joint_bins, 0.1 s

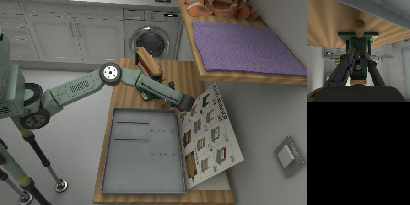R joints -10 109 125 59 -81 -113 52, 853 54 100, -7 86 -50, -100 -7 0, 24. Torso joints 592. Base. Camera 447 -708 890, 30 64 -71, 93 -36 7

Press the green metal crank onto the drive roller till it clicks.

128 128 128 128 128 128 128 1 128 128 128 128
